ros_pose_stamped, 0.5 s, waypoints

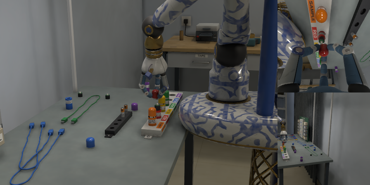R 314 70 119, 3 -22 -97, 87 -47 13, 22, tips 0 -19 146, 17 9 145, -16 10 145. Base. Camera 16 1306 489, 27 -92 -28, -96 -27 -2
pose: {position: {x: 0.3136, y: 0.0697, z: 0.1192}, orientation: {x: 0.856, y: 0.504, z: -0.045, w: 0.103}}
gripper: {position: 0.0220}
thumb: {thumb_x: 0.0000, thumb_y: -0.0193, thumb_z: 0.1456}
index: {index_x: 0.0168, index_y: 0.0092, index_z: 0.1453}
middle: {middle_x: -0.0157, middle_y: 0.0097, middle_z: 0.1451}
base: {forward: 0.0000, left: 0.0000, turn_left: 0.000}

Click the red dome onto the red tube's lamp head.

pose: {position: {x: 0.3085, y: 0.0712, z: 0.1113}, orientation: {x: 0.859, y: 0.500, z: -0.049, w: 0.100}}
gripper: {position: 0.0072}
thumb: {thumb_x: 0.0000, thumb_y: -0.0088, thumb_z: 0.1411}
index: {index_x: 0.0034, index_y: 0.0008, index_z: 0.1382}
middle: {middle_x: -0.0031, middle_y: 0.0032, middle_z: 0.1391}
